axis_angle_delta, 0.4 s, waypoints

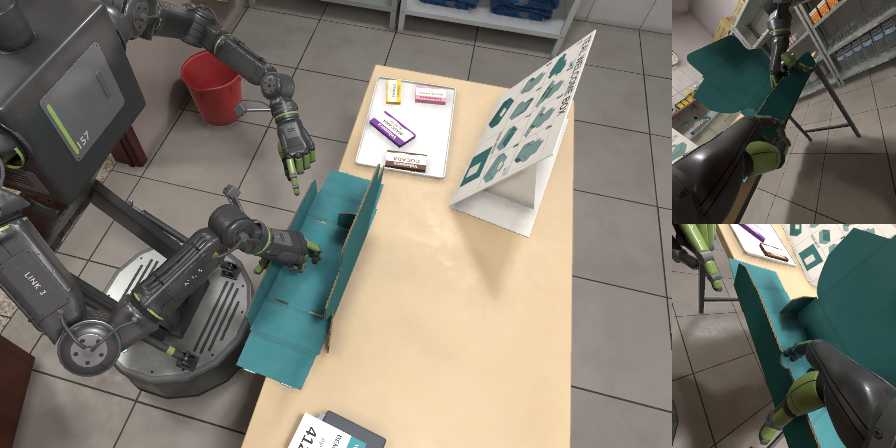R 455 -32 821, -5 -7 -100, 80 59 -8, 96, tips 15 -16 120, 24 106 124, 6 107 125, -10 40 66, -21 39 60. L 387 210 802, 21 -28 -94, -55 75 -35, 0, tips 33 -78 94, 29 -109 122, 5 -40 64, -10 -37 59, -22 -37 54. Base. Camera 706 -499 1759, -16 53 -83, 96 29 0

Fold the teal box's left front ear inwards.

right position: -0.5 -0.2 -1.2; rotation: -0.48 0.87 0.06 3.3; gripper: 9.6; thumb: 0.0 0.1 0.0; index: 0.1 0.1 0.0; middle: 0.1 -0.5 0.3; ring: 0.0 0.0 0.0; little: 0.0 0.0 0.0
left position: 7.3 0.4 -0.2; rotation: -0.11 -0.08 -0.99 9.1; thumb: 0.0 0.1 0.1; index: 0.0 0.0 0.0; middle: 0.0 0.0 0.0; ring: 0.0 0.0 0.0; little: 0.0 0.0 0.0
base: 0.0 0.0 0.0
